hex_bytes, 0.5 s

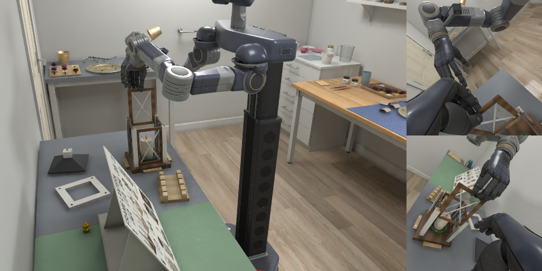R -309 508 1638, 0 98 -22, 2 -22 -98, 96, tips 15 -10 124, 21 104 125, 4 104 125, -12 104 122, -27 101 104. L -252 474 1485, -1 100 1, 29 1 -96, 0, tips 16 -40 124, 21 -56 125, 5 -55 124, -12 -61 122, -27 -63 110. Base. Camera 1647, 1 42 91, 100 -2 0

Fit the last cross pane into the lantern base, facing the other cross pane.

80080080080080080001780080080080080080080080080080080080080080080080680EC7D8127F581DFFF800800800800800800800800800800800800800800800800800800
